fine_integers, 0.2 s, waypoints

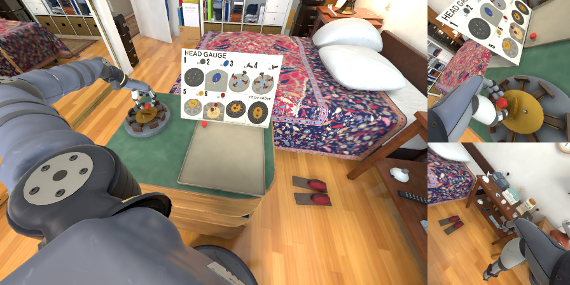R 539 -211 294, -1 0 -100, 80 -60 0, 96, tips 15 -12 123, 21 106 124, 4 106 125, -13 107 122, -28 104 102. L 393 694 69, -1 0 -100, -96 29 1, 31, tips 15 -23 125, 24 -69 126, 7 -69 125, -10 -41 58, -22 -41 52. Base. Camera 108 50 553, 49 41 -77, 64 -77 0
53878,-21138,29428,-28110,-13987,77,9600,1494,-1204,12306,2111,10565,12424,395,10633,12532,-1255,10669,12163,-2816,10436,10223,39266,69417,6930,18585,-25181,-60,3054,1525,-2337,12463,2400,-6892,12578,673,-6890,12546,-1021,-4122,5753,-2221,-4092,5243,0,0,0

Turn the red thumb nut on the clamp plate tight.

53912,-21167,29412,-28111,-13986,75,9600,1492,-1200,12307,2112,10562,12425,393,10631,12533,-1256,10666,12164,-2816,10434,10224,39286,69403,6944,22639,-21725,-35,3228,1535,-2254,12465,2397,-6994,12576,671,-6988,12544,-1048,-4038,6211,-2121,-3992,5744,-8,4,-2
